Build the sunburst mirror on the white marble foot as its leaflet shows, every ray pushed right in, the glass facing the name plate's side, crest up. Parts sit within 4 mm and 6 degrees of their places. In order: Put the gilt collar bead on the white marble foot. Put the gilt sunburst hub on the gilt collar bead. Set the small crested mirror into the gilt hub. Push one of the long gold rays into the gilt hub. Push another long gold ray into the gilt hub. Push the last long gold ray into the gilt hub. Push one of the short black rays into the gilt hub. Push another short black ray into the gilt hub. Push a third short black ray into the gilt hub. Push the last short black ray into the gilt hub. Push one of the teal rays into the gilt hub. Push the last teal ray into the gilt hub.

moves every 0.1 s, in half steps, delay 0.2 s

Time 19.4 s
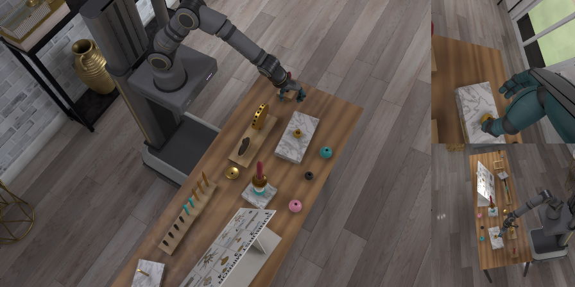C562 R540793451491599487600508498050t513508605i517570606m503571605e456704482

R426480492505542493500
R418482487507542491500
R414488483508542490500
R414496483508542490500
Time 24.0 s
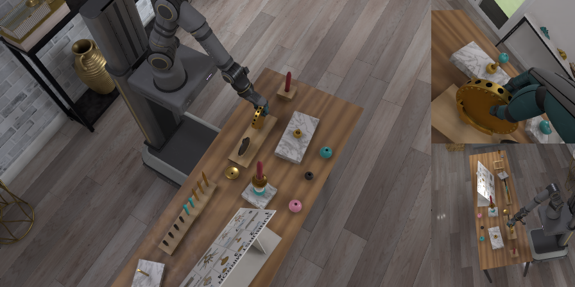C562 R512801444500600500585500447014t514531605i518557607m503557607e442697483

R499458498
R500472496
hold
R501496497
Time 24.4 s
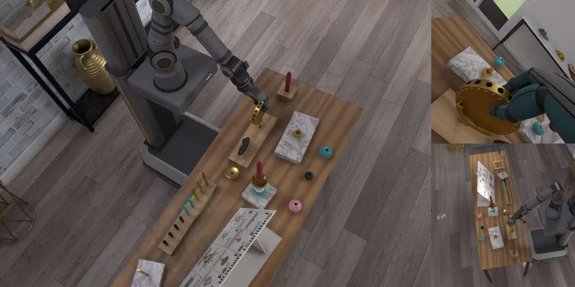C562 R512793445500600500585500447014t514531605i518557607m503557607e437695487

hold
hold
R523480491e514504508
R549464481498498501500e528508512
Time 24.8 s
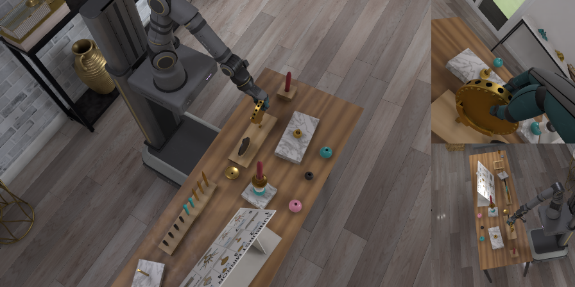C562 R512792444500600500585500447014t514531605i518557607m503557607e437695487

R580464474497496499500e553518508
R598478470496494498500
R606480471498492497500
R606476471499490494500
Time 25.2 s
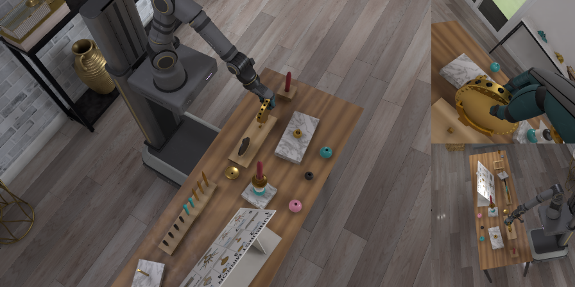C562 R522787441500600499585500448014t514531605i518557607m503557607e446698488

R599476463499490494500
R590484459499492494500
R570500461
R548514472500498496500
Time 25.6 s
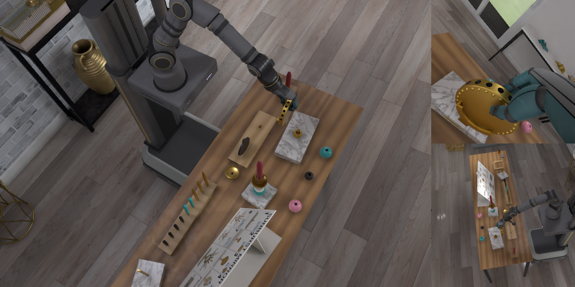C562 R541784435502600498588497453014t514531605i518557607m503557607e458705484

R525514483
R508506493501498497500
hold
hold
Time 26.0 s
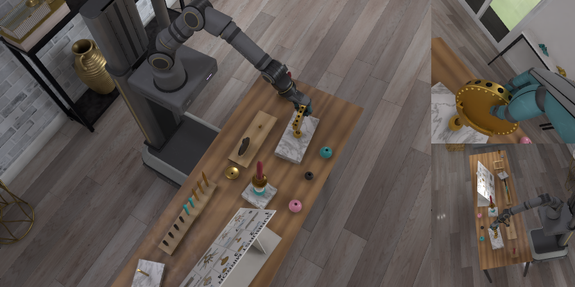C562 R550786431504600498589496455014t514531605i518557607m503557607e463709481

hold
R498504497499502498500
R498510497
R499514498
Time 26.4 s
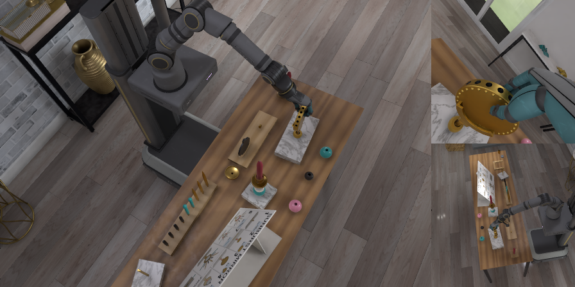C562 R550786431504600498589496455014t514531605i518557607m503557607e463709480

R497512499
R498510501
R499510498
R499512498498500501500
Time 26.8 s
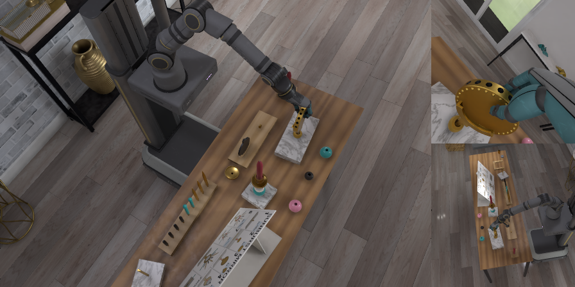C562 R550788431505600498589495454014t514531605i518557607m503557607e463710480

R499512498
hold
R499502498
hold
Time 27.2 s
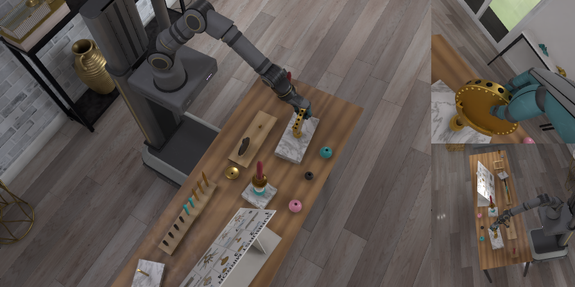C562 R550791431504600497589495455014t514531605i518557607m503557607e464710480

hold
hold
R500506500
R500514500
R499520498
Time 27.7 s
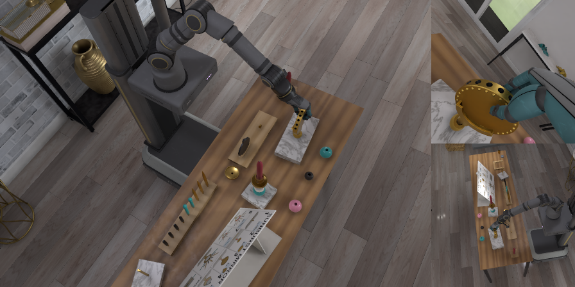C562 R550791430504600497589495454014t514531605i518557607m503557607e464711480

R499518498
R497514499
R500508500
R500504500
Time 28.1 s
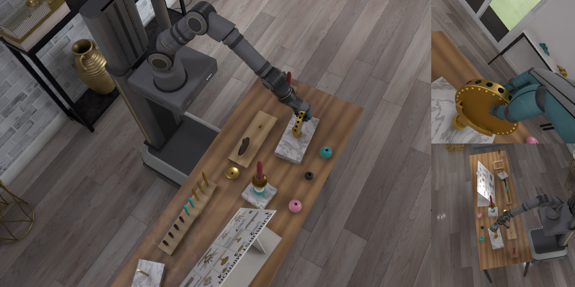C562 R550795430504600497589495454014t514531605i518557607m503557607e465712479

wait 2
Rt499503499i500497499m500497499
Rt500499500i500499500m500499500
Ri500501500m500501500
Rt500499500i500502500m500502500
Rt500499500i500503500m500503500
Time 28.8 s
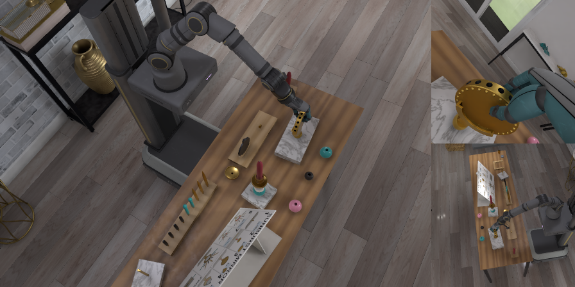C562 R550795431504600497589495454016t513529605i518558607m503558607e466712479

R499498498t500498500i500503500m500503500
R499490498t500490499i500505499m500507499
R499478498t500485500i500508499m500511499
R499464498t500481500i500511499m500514499
R499454498i500507499m500508499
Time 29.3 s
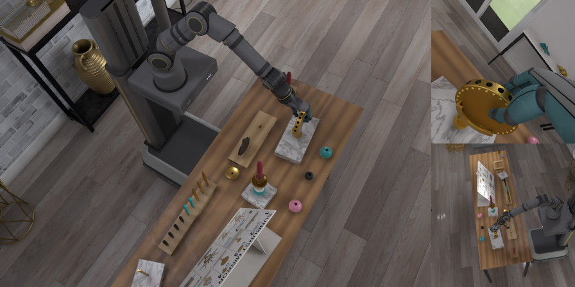C562 R550794431504600497589495454031t513521605i518564606m503565606e465711479

R499448498m500502499
R499452498m500497500
R500468500
R499484498
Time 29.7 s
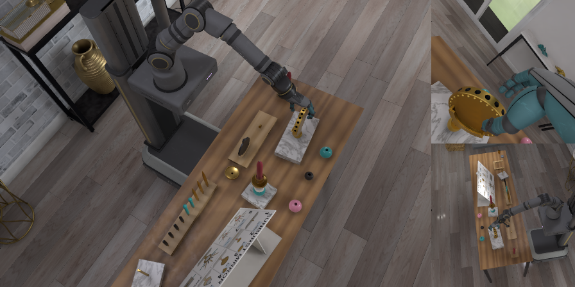C562 R550785431504600497589495455051t513508605i518571605m503572605e463709481

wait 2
Rt499500500
hold
Rt500498500i499503501m500496498
Rt500493500i498509501m501484491
Rt500487499i496514499m501469473
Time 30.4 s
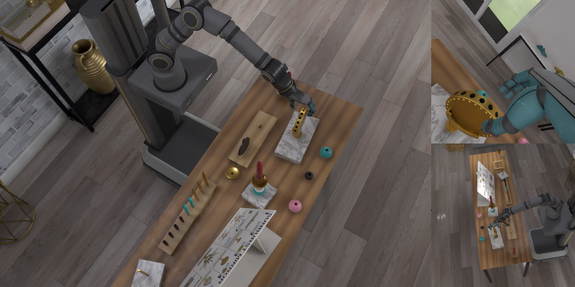C562 R550783431504600497589495454051t513508605i518571605m503570605e462708481

Rt500484499i496514498m502472466
Rt500488498m501484468
Ri498505499
hold
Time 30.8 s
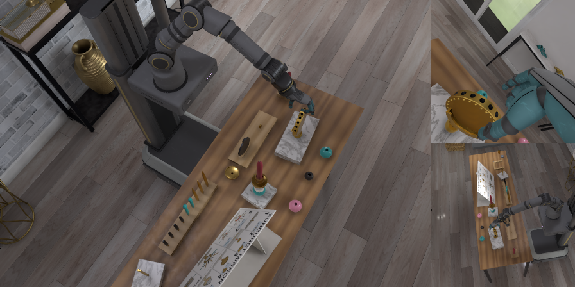C562 R550783431504600497589495454057t513493604i514587605m504539576e462708481

Rm500500497
hold
hold
hold
hold
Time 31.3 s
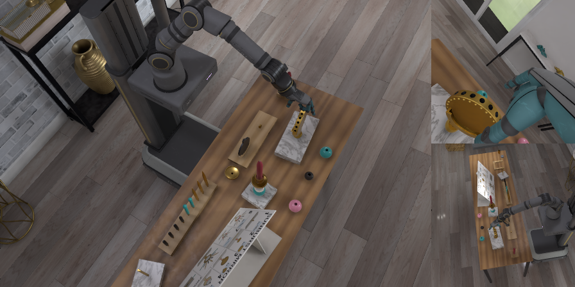C562 R550783431504600497589495454060t513490603i513588604m505537562e462708481

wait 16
R485488495499486503500t500508502i500497501
R473476490498470504500t500514501i500491501
R462472487498460504500t500516501i500488501e465478467
R462480487499458505500t500512500i500490500e469484467
R461494488500458504500t500511500e474490467
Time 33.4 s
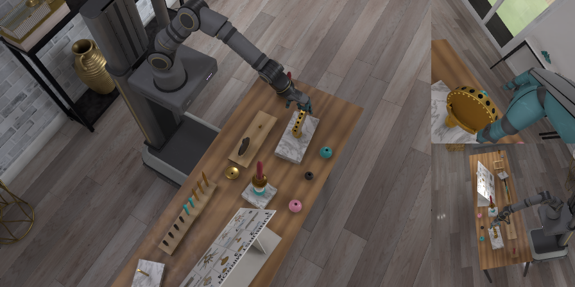C562 R546780429503600496595496468044t513502605i513579607m505537562e458706477

R458502488500458504500t500513500i500494499
R454512485500458504500t500506500i500490500
R451516484500458504500t500503500i500489500
R448522482502458503500t500502500i500496500
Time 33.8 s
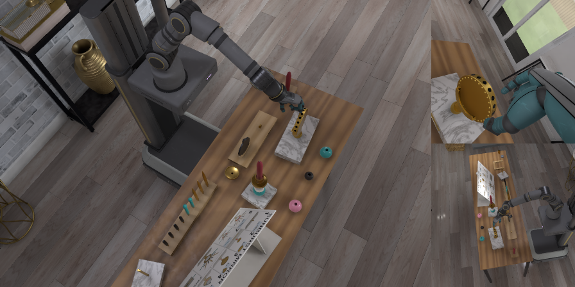C562 R538780427501600496600499495026t513515605i513569606m505537562e453704471

R444526484502458503500i500495500
R442528483502458503500t500503500
R439530483501456502500t500505499i500492499
R434530478503458501500t500501500i500499500
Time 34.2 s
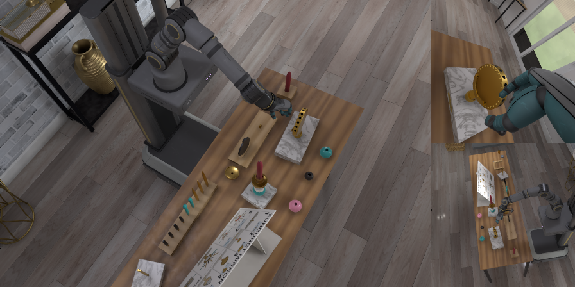C562 R528785425500600497598501521021t513516605i513562606m505537562e451705465

R431530478504458502500
R431528478504458502500t500499500
R431524478501458502500
R429522477501458502500
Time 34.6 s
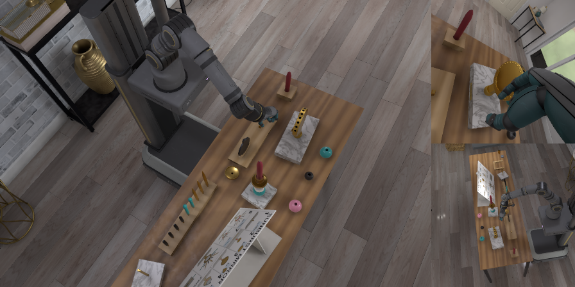C562 R516790421500600498588501547019t513518604i513561606m505537562e449707459

R429520477501458502500
R431522478503458501500
R438524478503458501500
R453532483503462501500
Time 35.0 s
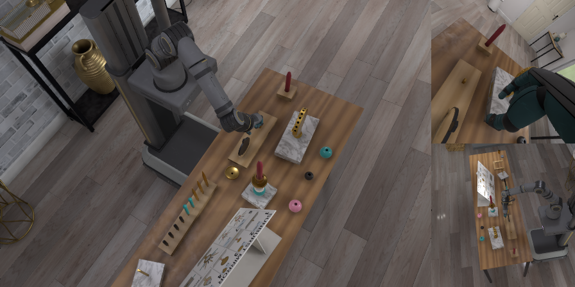C562 R503794417500600499572501569019t513518604i513561606m505537562e447709454

R468536489501468502500
R483526494501480502500
R492512498500490500500
hold
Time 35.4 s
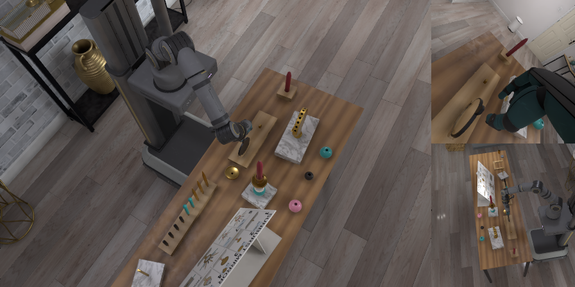C562 R496800414500600500556500583019t513518604i513561606m505537562e448714449

hold
hold
R501506502500498500500
R503514505500496500500
R503524505
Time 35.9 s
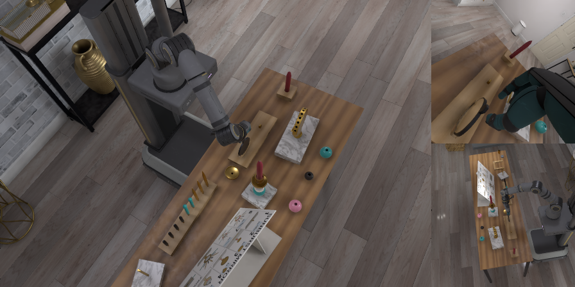C562 R495801414500600500555500583019t513518604i513561606m505537562e448714448

R501528502
R500528500
R500526500
R500522500
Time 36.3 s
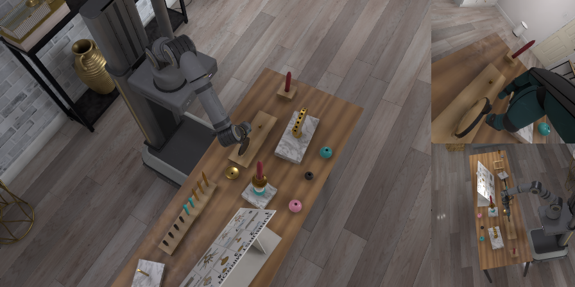C562 R496805415500600500554500584019t513518604i513561606m505537562e449716447

R500518500
R499512498
hold
hold
